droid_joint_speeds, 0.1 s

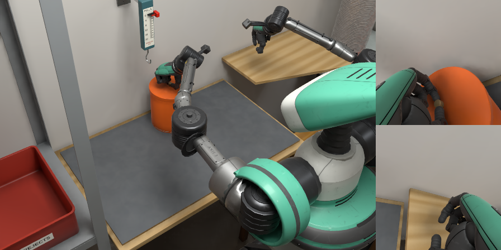R joints 90 56 -70 90 54 -86 57, 598 -345 263, 4 -3 -100, 88 -48 5, 11, tips 17 29 106, 18 66 108, 6 43 74, -10 40 66, -22 39 60. L joints 94 1 -89 46 55 -70 62, 691 0 178, 5 1 -100, -98 -20 -5, 3, tips 17 -34 106, 19 -57 108, 6 -45 63, -10 -43 56, -22 -42 51. Torso joints 314. Base. Camera -294 696 1111, 57 -46 -68, -61 -79 3

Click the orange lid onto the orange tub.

[0.00, -0.02, 0.00, -0.05, 0.00, 0.01, -0.02, 0.89, 0.000, 0.000, 0.000, 0.000, 0.000, 0.000, 0.000, 0.000, 0.000, 0.000, 0.000, 0.000, 0.000, 0.000, 0.000, -0.07, -0.06, -0.01, -0.11, -0.03, 0.07, -0.01, 1.00, 0.000, 0.000, 0.000, 0.000, 0.000, 0.000, 0.000, 0.000, 0.000, 0.000, 0.000, 0.000, 0.000, 0.000, 0.000, -0.001, 0.000, 0.000, 0.00]
